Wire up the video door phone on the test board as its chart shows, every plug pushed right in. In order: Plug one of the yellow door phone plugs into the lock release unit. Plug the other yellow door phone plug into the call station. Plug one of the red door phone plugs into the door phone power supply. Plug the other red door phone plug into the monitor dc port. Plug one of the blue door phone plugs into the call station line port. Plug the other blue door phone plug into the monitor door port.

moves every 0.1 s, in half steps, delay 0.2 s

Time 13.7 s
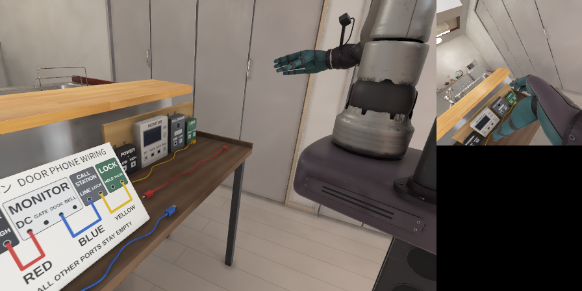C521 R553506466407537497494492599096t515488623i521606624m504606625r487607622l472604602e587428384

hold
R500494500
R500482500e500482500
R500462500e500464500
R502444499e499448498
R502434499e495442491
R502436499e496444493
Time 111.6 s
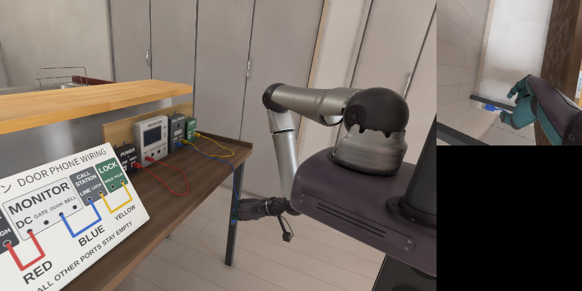C521 R533647454476562575405500469020t515523624i515571625m506544574r490540566l478539559e553534460

hold
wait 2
R498506505t500502500i500497500
R495514512503502501500t500507499i500493499m500500499
R491522521t500502500i500498500m501500500
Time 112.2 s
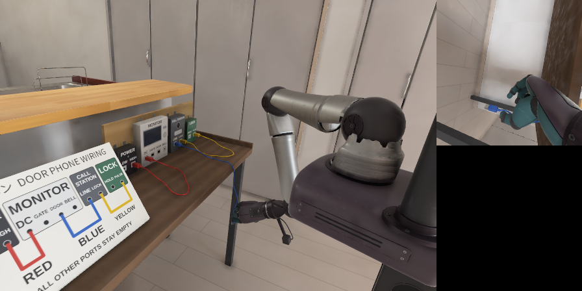C521 R532649454476562575405500469019t515523624i515571625m506544574r490540566l478539559e552535460

R488528527505502502500t500510498i501490498m500500499r500500499l501500499
R486530533t500498500i500501500m500500501r500501500l501500501
R486534537505502502500t500497501
R486532537i499505501r500500501l500500501
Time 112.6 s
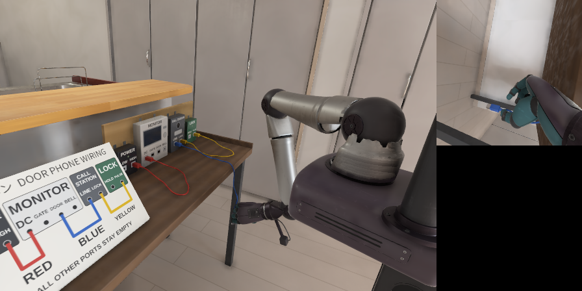C521 R531652458476560576405500470008t515530623i516563624m506544574r490540565l479539559e552538460

R489530534
R490522528
R494518522500502500500
R497512515
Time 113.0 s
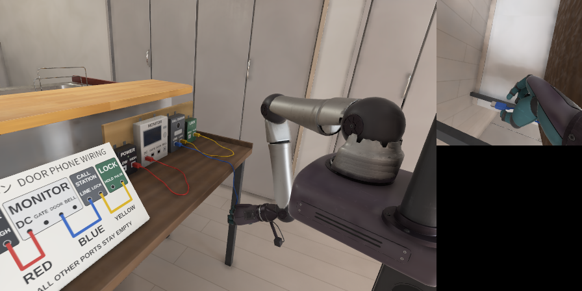C521 R529657464476559577404500471016t515525624i515568625m506544575r490540566l479539560e552541459

R499506510
hold
hold
R500500500
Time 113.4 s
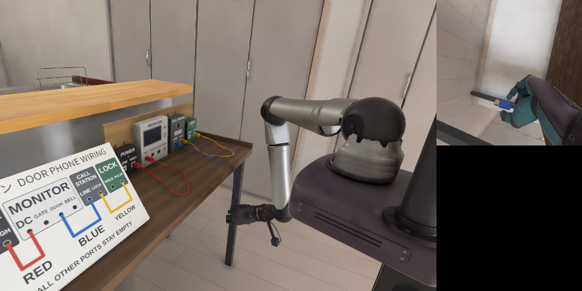C521 R528660467477559578404500472016t515525624i515568625m506544575r490540566l479539560e552542459

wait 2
Rt500506500i500496500
hold
Rt500506500i500496500
Rt500505500i500495500
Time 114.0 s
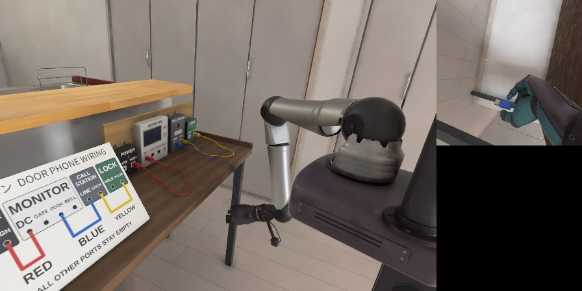C521 R528660467477559578404500472010t515529624i515565625m506544575r490540566l479539560e552542459

Rt500504500
Rt500504500i501495500
Rt500501500i500498500
Rt500504498i501495498m500500499r500500499l500500499
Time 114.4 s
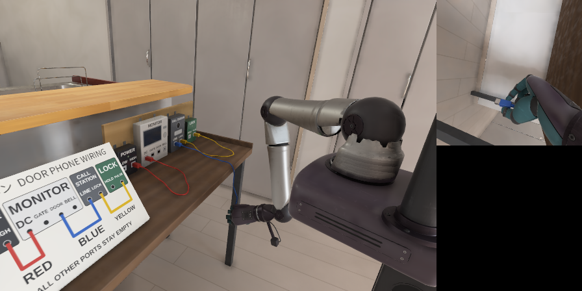C521 R528660467477559578404500472004t515533625i516561626m506544575r490540566l479539560e552542459

Rt500509497i501492497m500500497r500500497l500500498
Rt501512496i502489496l501500497
R502492499497500499500i501490497m500500497r500500497
R505484497495500498500m500500497r500500497l501501497
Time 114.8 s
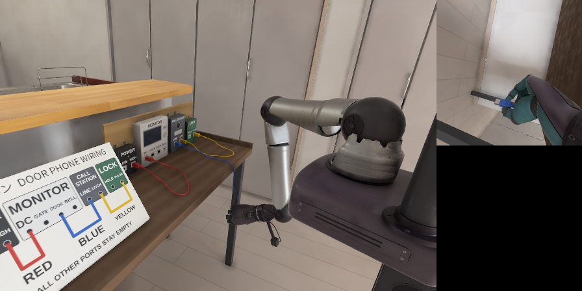C521 R528660467477559578404500472003t515534624i516560625m506544572r490540564l479539558e552542459

R509466495489500497500m500500497
R514450492484502495500m500500497r500500497l500500498
R518430492476504493500m500500497r500500497l500500498
R521412488468504492500e512370505
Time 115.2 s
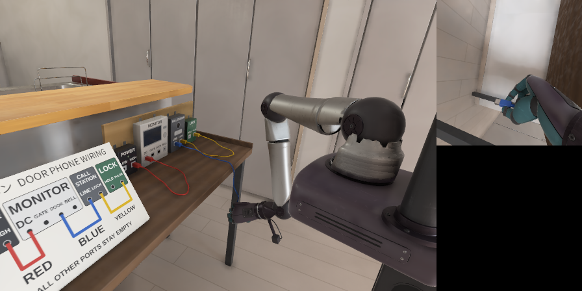C521 R529654466479564574404500472002t515535624i516560625m506544569r491540560l479540555e552536460

R523396487463506491500m500500497r499501497l500501498
R522386486459510488500
R520382487457512489500m500500497l500501498
R516382487456516490500
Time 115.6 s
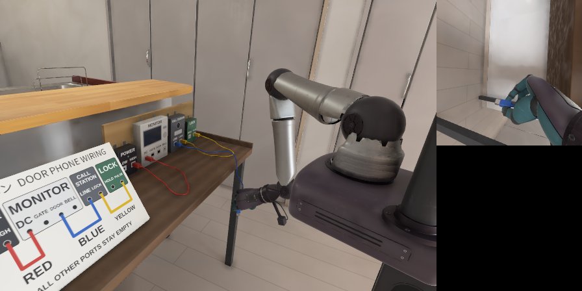C521 R533641464484577562403500475002t515535624i516560625m506544566r490541557l479541552e554514459

R512382489454518491500m500501498r500501499l500501499
R508386489455520493500
R503390489458520494500
R500394491459522496500r500502499
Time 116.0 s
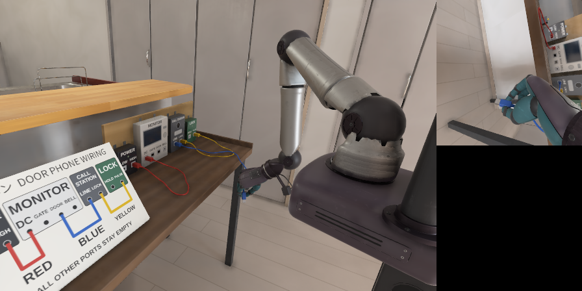C521 R535622461493591541401499484003t515535624i516560625m506545563r490542556l478542551e560486451

R496402493459524496500
R493410495461528496500
R486420496462532498500
R482430496466534501500
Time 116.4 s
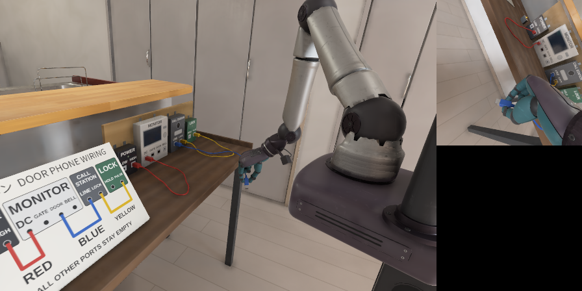C521 R535606459499598519400500497003t515535624i516560625m507545563r490543556l478542551e568468440

R477438496467536502500
R474446494469536506500
R470452496470538508500
R469456497471540509500
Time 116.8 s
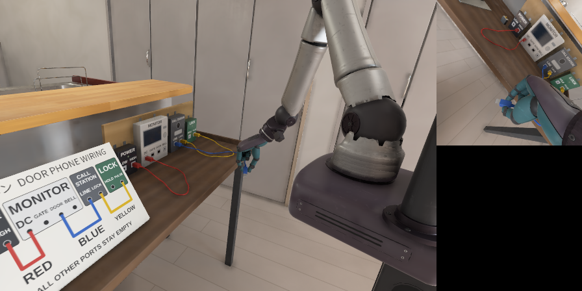C521 R531594457500600499402500519003t515535624i516560625m507545563r490543556l478542551e570460431

R467462498473540508500
R467466498475540509500
R464472497478540510500
R463474500479542512500
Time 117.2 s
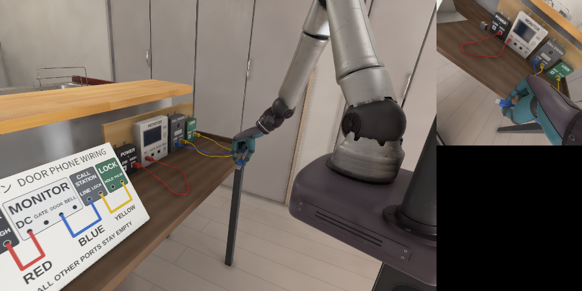C521 R525588457493598484409500541003t515535624i516560625m507545563r490543556l478542551e570457427

R461478499482542512500
R460480502483544511500
R458484503486544512500
R456488504486544512500
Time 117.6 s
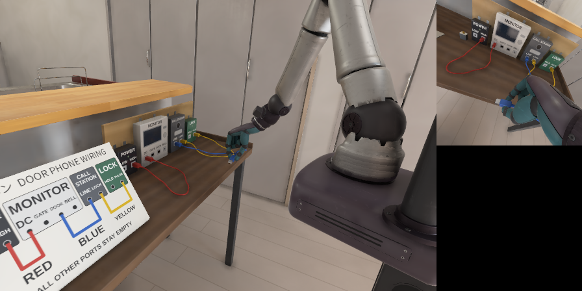C521 R519585456483596477420500559003t515535624i516560625m507545563r490543556l478542551e569455424

R455490502487544514500
R454494503489544513500
R455496505491546512500
R453498506492546511500
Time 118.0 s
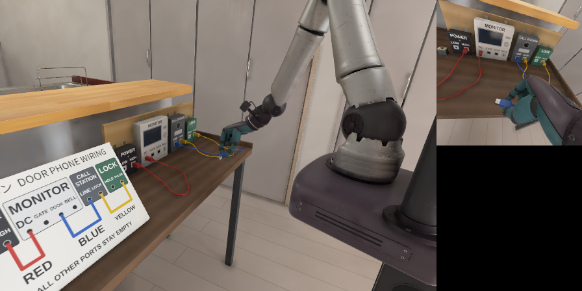C521 R510583457470592476437500578003t515535624i516560625m507545563r490543556l478542551e566455423

R451500507493546513500
R449502508495546512500
R448504509497546511500t502510497
R446506509499548510500
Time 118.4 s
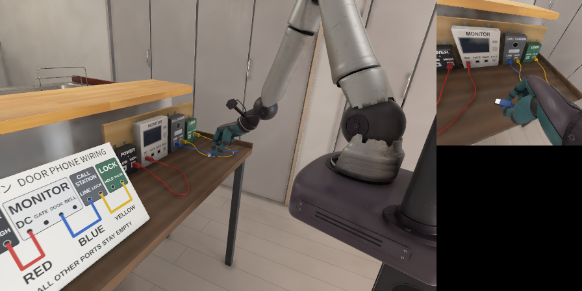C521 R502583459458589481459500591003t515535624i516560625m507545563r490543556l478542551e557456420

R446506510499548510500
R446508510499548510500
R444508510500548512500
R444510510500548512500
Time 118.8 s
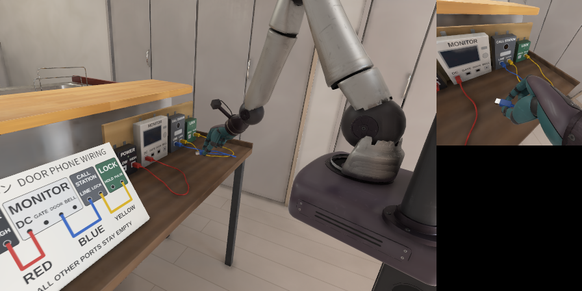C521 R492584461450586492485500599003t516534624i516560625m507545563r490543556l478542551e543459412

R441512512501548511500
R438514516501548511500
R433520519503548510500
R427526525502548508500
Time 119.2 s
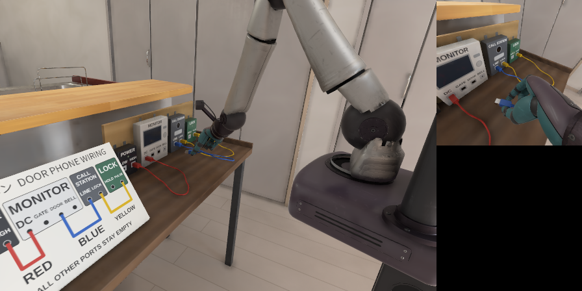C521 R481586464444583509515500599003t516534624i516560625m507545563r490543556l478542551e528465402

R423528527502544508500e393604377
R422526528502536508500e410604392
R425522526502526508500e438584443
R434518525503518505500
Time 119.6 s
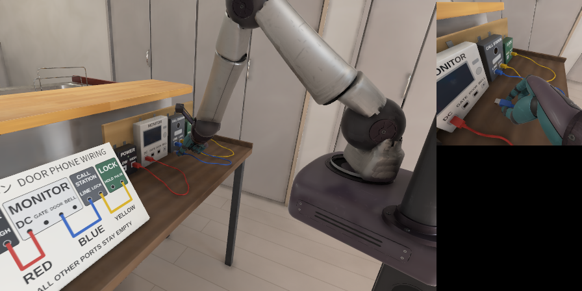C521 R470591469445580522536500593003t516534624i516560625m507545563r490543556l478542551e512479384

R447514525
R465510519
R480504513
hold
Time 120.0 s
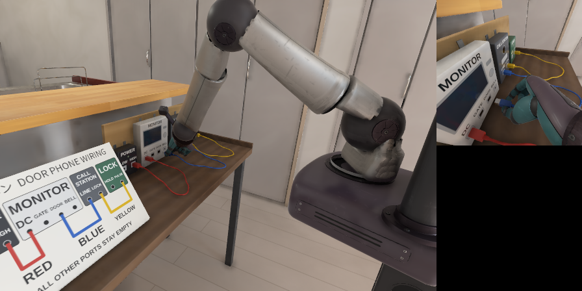C521 R460593473445579527543499590003t516534624i516560625m507545563r490543556l478542551e507486385

hold
hold
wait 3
R503500501
hold
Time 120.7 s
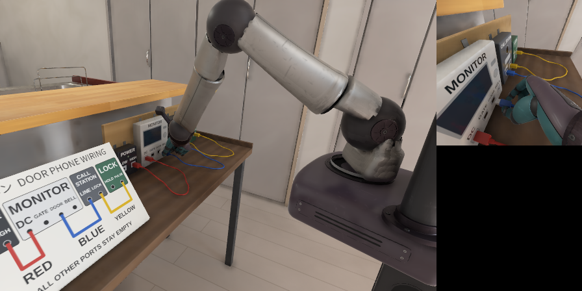C521 R458594474445579527544499590003t516534624i516560625m507545563r490543556l478542551e507487386

hold
R503498501
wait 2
R499498503
R497500506
R495500507
R497500506
R497498504
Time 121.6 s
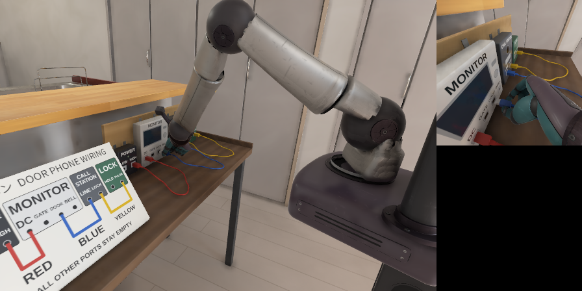C521 R458594474445579527543499590003t516534624i516560625m507545563r490543556l478542551e507487387

R497498504
R497498502
R497498502
hold
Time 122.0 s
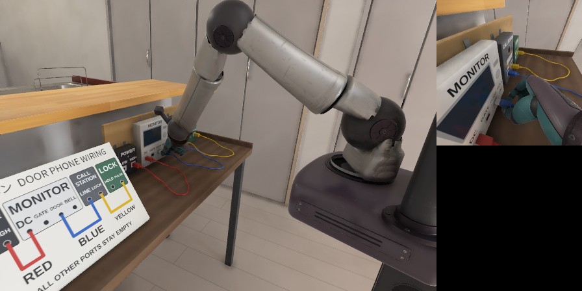C521 R457594475445579527544499590003t516534624i516560625m507545563r490543556l478542551e507487388

hold
hold
hold
hold
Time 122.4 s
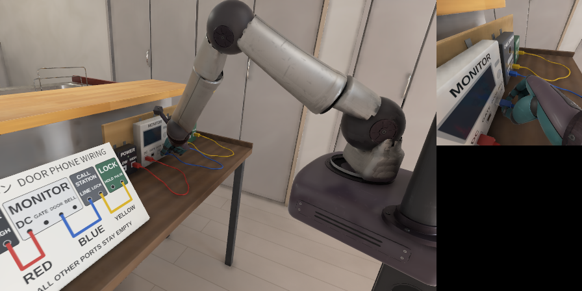C521 R456594475445579527544499590003t516535624i516560625m507545563r490543556l478542551e507487389

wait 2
R498498501t501513496i502487495r500500501
R496498500t502522491i504478490m500499501l500500501
R494498501t503528488i506472487
R491498500m500500499
R491498500t504528488r500500499l501500499
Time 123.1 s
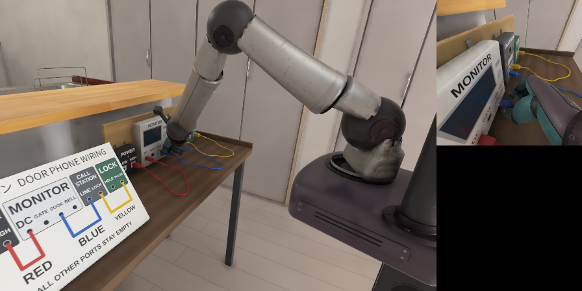C521 R456594475445579527544499590002t515535624i516559625m507545564r490543556l478542551e507487389

R490498499498500501500i506472486
R488498500
R488500500
R486498499
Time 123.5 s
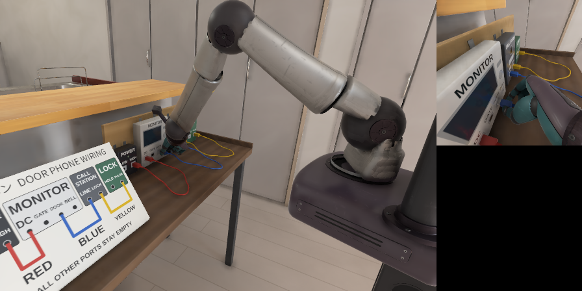C521 R455594475445579527544499590001t515536624i516559625m507545562r490543556l478542551e508487391

R486498499
R483498498
R481498499
R481498499
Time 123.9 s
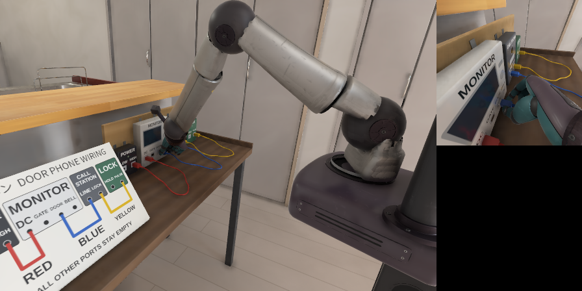C521 R455594476446579528545500589001t514536624i516559625m507545562r490543556l478542551e508487392

R480498497
R478498498
R478498498
Rt509525489
